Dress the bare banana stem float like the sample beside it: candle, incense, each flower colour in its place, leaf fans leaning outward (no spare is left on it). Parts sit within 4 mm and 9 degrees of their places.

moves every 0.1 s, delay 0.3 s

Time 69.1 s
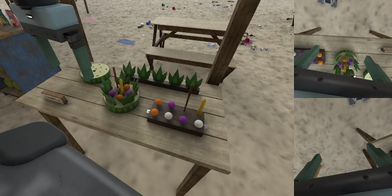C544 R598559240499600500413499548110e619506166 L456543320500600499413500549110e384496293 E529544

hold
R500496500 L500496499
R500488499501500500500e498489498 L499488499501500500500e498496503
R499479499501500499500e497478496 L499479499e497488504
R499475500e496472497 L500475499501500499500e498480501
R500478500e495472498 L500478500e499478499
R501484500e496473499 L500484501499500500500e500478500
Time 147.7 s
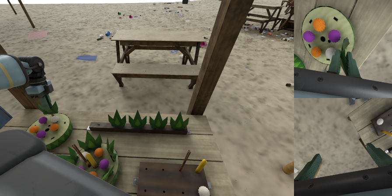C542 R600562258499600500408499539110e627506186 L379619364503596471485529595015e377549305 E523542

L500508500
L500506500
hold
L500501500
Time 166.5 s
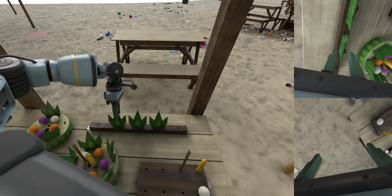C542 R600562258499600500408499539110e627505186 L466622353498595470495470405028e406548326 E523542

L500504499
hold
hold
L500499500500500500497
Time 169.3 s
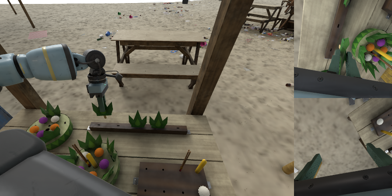C542 R600562258499600500408499539110e627506186 L448604350504595470511470405015e389543316 E523542

L461495498499482501500
L462496498500481500500
L462496499500481500500
L461496499500482500500
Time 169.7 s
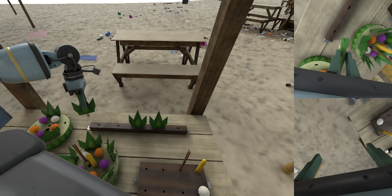C542 R600562258499600500408499539110e627506186 L431601350511595472537470412015e376544305 E523542

L461497498500482500500
L461497498500482500500
L461496499500482500500
L462497499500481500500
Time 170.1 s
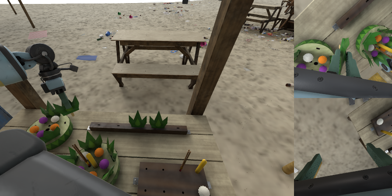C542 R600562258499600500408499539110e627506186 L414599349519595477560470426015e368546293 E523542

L462498499500481500500
L461498499500482500500e492506482
Re501503500 L460500498499482500500e494508484
L459503499500482500500e495507485
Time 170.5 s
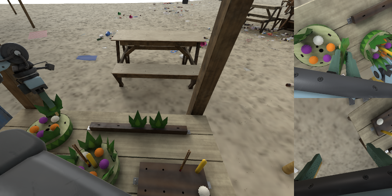C542 R600562258499600500408499539110e627506186 L397598349526595483579469446015e363547283 E523542

L458505499500482501500e495503486
L455514498499484501500e497503489
L457521499500487500500e497502493
L467528499500491500500e499502497
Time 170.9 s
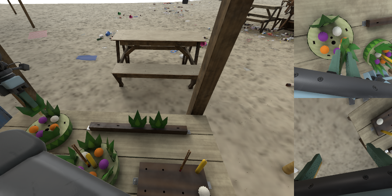C542 R600562258499600500408499539110e627506186 L376599348529595491591469473015e360550276 E523542

L478530499501495501500e499501500
L489525500e501501501
Re499496500 L496515500e501501502
L500507500500500500500
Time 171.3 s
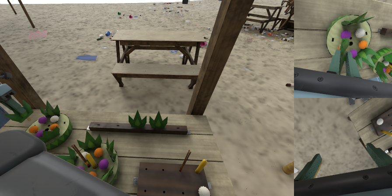C542 R599561258499600500408499538110e627506186 L364609347530595494594469484015e360550275 E523542

hold
L500502499
hold
hold
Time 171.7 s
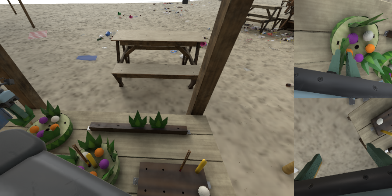C542 R600562258499600500408499539110e627506186 L363614348530595495594469484015e360551276 E523542

L500502501
L500504502
L500505502
L500505501501500501500
L500505500
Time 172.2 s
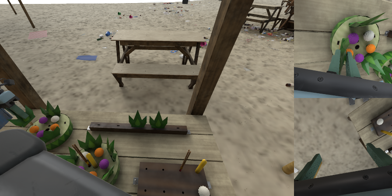C542 R600562258499600500408499539110e627506186 L363615348530595495594470484015e360551276 E523542

L500505500500500500500
L500506500
L500507500
L500507500
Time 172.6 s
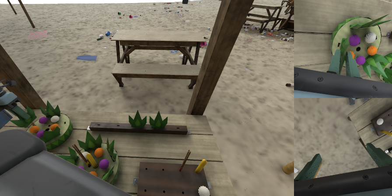C542 R600562258499600500408499539110e627506186 L363617349529596496594470484015e360551276 E523542

L500508500
L500509500
L500510501
L500508500
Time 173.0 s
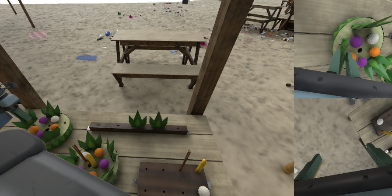C542 R600562258499600500408499539110e627506186 L363621348529595495594470484015e361551277 E523542

L500506500
L500503500
hold
L500501500
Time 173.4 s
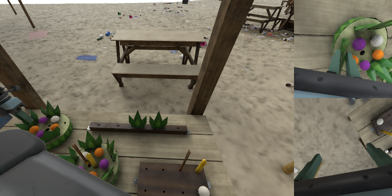C542 R600562258499600500408499539110e627506186 L363624349530595495594470484015e361551278 E523542

hold
L500501500500500500513
hold
hold
hold
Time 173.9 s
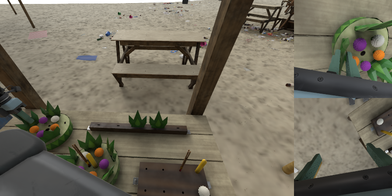C542 R600562258499600500408499539110e627506186 L363624349530595495594470484015e361551278 E523542

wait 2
L498493500
L495484501
L491470501
L488460501
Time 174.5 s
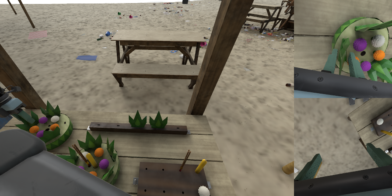C542 R600562258499600500408499539110e627506186 L363624349529595495594470484028e361551278 E523542

L491458502
L497462503500501500500e502500502
L511469503500503500500e501501502
L526476503499504500500e501500502
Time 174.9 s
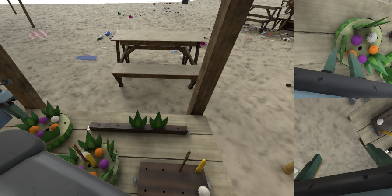C542 R600562258499600500408499539110e627506186 L358608349529595496594470484028e361550277 E523542

L540483504500507500500e501499503
L549491504500511500500
L552496504500514500500
L551500503499516500500
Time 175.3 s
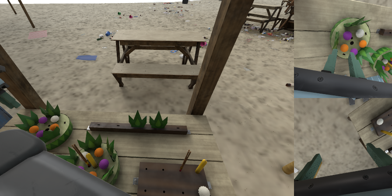C542 R600562258499600500408499539110e627506186 L368597351529596494593470477028e361550278 E523542

L548502503499517499500
L547503502500518499500
L546503502500519500500
L546503502500518500500
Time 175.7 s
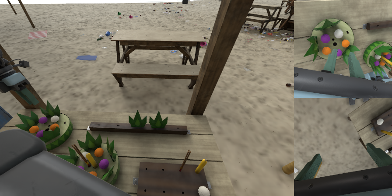C542 R600562258499600500408499539110e627506186 L388596352527596488587471459028e363548283 E523542

L546503503500518499500
L546504503500518500500
L546504503500518500500
L545503503500518500500e521491529
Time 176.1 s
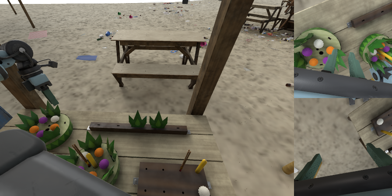C542 R600562258499600500408499539110e627506186 L408597352522596481572470437028e368546293 E523542

L545503503500518500500
L545502503500518499500
L545504503500518499500
L545504503500518500500
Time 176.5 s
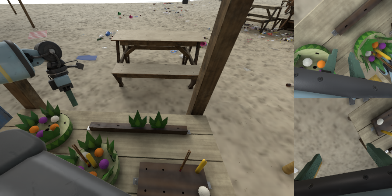C542 R600562258499600500408499539110e627506186 L428599353516596475552470420028e377542305 E523542

L546504503500518500500
L547503503500518500500e537495526
L548504503501517500500e541494525
L550504503501516500500
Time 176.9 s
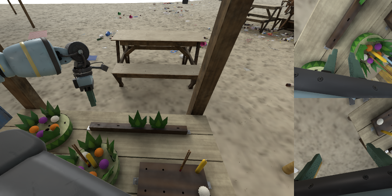C542 R600562258499600500408499539110e627506186 L451601354508595471524470408028e391541318 E523542

L551505503500513500500
L551507503500510500500
L546508503500507499500
L539508501500504499500
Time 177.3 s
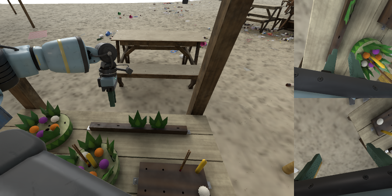C542 R600562258499600500408499539110e627506186 L473603356500595470502470405028e410540328 E523542

L526508500
L514507499501500500500
L505505499
L501502500
